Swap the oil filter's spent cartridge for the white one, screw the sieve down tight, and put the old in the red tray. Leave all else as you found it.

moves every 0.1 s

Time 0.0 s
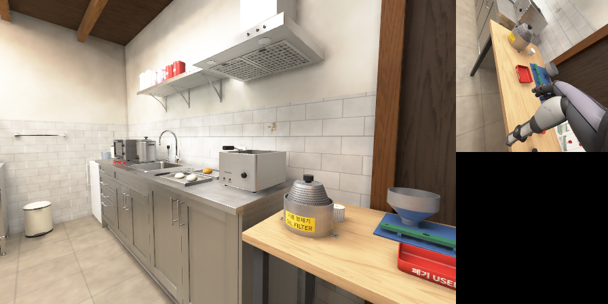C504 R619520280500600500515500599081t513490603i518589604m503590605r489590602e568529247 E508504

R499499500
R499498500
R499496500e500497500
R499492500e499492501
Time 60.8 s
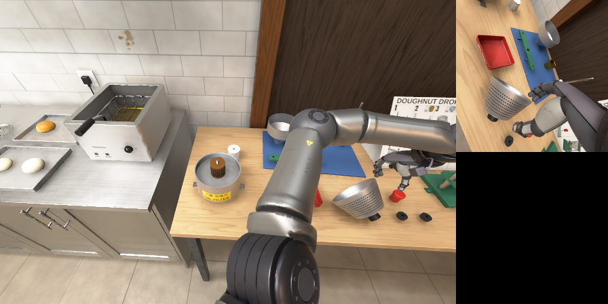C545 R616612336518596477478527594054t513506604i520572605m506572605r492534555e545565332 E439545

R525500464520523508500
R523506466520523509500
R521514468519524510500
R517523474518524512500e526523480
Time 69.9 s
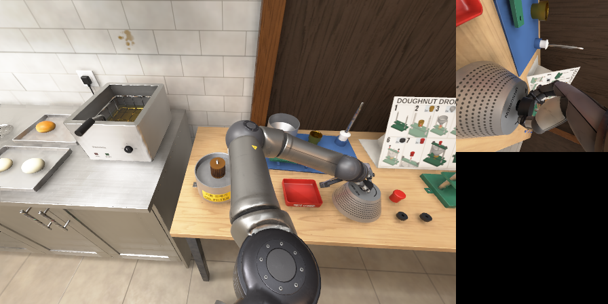C545 R615633346563571468545500590028t512519604i520560605m505559605r492536547e509576340 E439545

R499502499502500502500
R499506499504500503500
R499508498506500504500
R500508498506500504500t503522493i498486496m500490496
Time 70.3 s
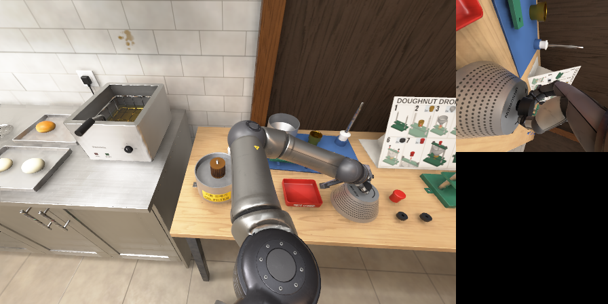C545 R615635346561574471545498589028t512519604i520560605m505559605r492536547e510576340 E439545

R500505498t501508499i499495499m500497499
R499504499502500502500t500499500i500501500m500501500
R499501500501500501500t500498500i500502500m500502500
Rt500498500i500504500m500503500
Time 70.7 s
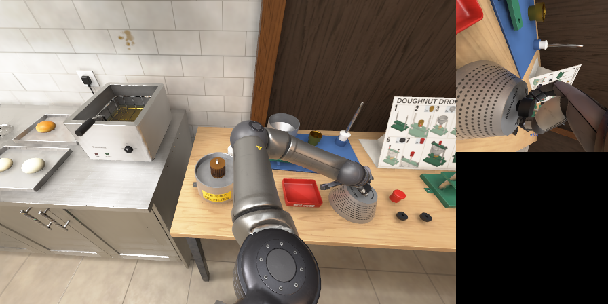C545 R615637346559576473545497589033t511516604i521562606m505561605r492536547e512577340 E439545

Rt500497500i500504500m500504500
R499500499t501491500i500509500m500510500r500499504
Rt501493500i499506500m500508500
Rm500505500r500499504
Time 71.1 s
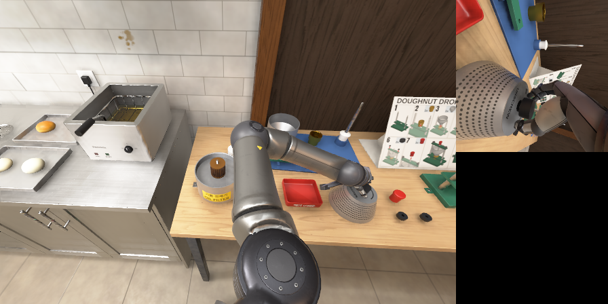C545 R615637346559576473545496589048t512509604i520570606m506569605r492535551e512577340 E439545

R499498499t501499500r500499504
R496494501r500499504
R492488503t500498500i500503500m500503500
R486478505501499503500t500489500i500511500m500511500r500500502
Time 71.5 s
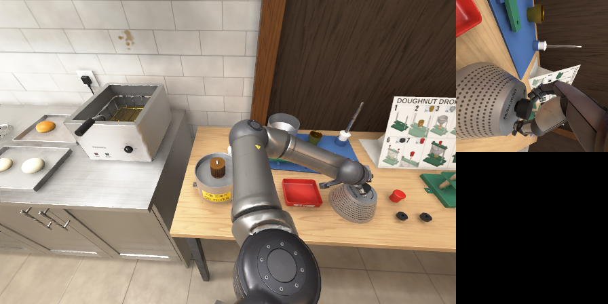C545 R615636346559576474545496589050t512508604i520570606m506570605r492534554e511576340 E439545

R481470506501498506500t500487500i500512500m500514500
R469465504499493510500i500510500
R458464502496488513500
R448465500494484514500
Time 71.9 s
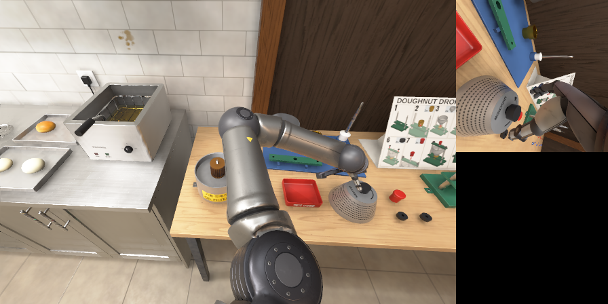C545 R604625349552582477537502593076t512495604i520584606m506584605r492534555e505567339 E439545

R442468499493482515500e467473488
R438473499493481515500
R436478501493480515500
R435482504494480514500
